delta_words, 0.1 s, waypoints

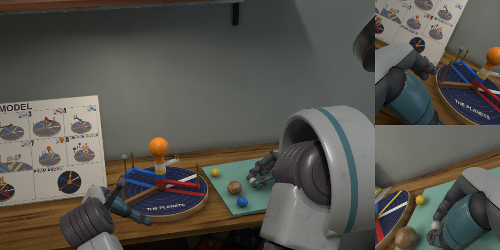R 192 725 1230, -85 47 -25, -28 1 96, 7, tips 22 38 153, 24 76 155, 9 55 84. L -164 654 978, 52 61 60, 72 5 -69, 119, tips 21 14 152, 30 -130 154, 6 -130 155. Base. Camera 757, -1 40 92, 100 2 0

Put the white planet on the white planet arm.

R up 2 tipaway 0 close 7t501504499i500497499m500500500 L right 1 down 1 tipaway 0t500500500i500500500m500500500 B500500500
